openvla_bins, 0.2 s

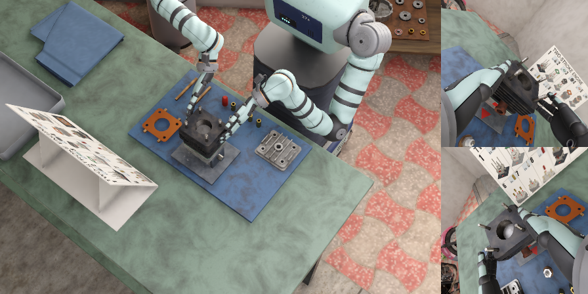R -25 -109 1785, 51 86 -8, -75 48 45, 23, tips 47 87 62, 23 119 83, 5 127 88. L -6 -103 1799, -97 -9 25, 11 -99 7, 23, tips 47 -87 62, 24 -118 84, 6 -127 88. Base. Camera 1719, -2 -48 -87

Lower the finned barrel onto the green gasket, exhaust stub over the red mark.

129 127 128 128 128 128 27 128 128 128 128 130 127 127 131 127 129 127 128 128 128 128 22 128 128 128 128 126 127 128 125 127 128 128 128
